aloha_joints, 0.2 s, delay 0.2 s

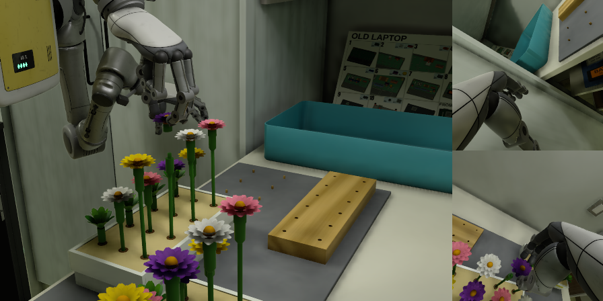R joints 76 87 -59 119 -111 88 -99, 545 -345 268, 0 0 -100, 86 -50 0, 29, tips 14 25 134, 26 72 136, 7 70 135, -11 45 64. L joints -1 7 -45 139 -51 -109 26, 396 207 70, 11 37 -92, -95 -24 -21, 104, tips 9 10 133, 25 -112 135, 6 -113 135, -11 -113 131. Torso joints 716. Base. Camera 769 -1013 459, -19 92 -34, 98 20 -1
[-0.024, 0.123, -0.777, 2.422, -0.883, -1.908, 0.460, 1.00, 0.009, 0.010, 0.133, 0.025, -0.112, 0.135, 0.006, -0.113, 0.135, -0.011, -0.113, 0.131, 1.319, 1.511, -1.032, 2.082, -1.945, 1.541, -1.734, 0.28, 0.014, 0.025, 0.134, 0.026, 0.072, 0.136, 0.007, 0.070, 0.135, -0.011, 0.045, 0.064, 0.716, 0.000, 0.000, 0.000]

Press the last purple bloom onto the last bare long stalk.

[-0.024, 0.123, -0.778, 2.421, -0.883, -1.909, 0.460, 1.00, 0.009, 0.010, 0.133, 0.025, -0.112, 0.135, 0.006, -0.113, 0.135, -0.011, -0.113, 0.131, 1.295, 1.509, -1.040, 2.085, -1.967, 1.520, -1.725, 0.14, 0.012, 0.032, 0.133, 0.026, 0.069, 0.135, 0.007, 0.067, 0.135, -0.011, 0.045, 0.064, 0.715, 0.000, 0.000, 0.000]
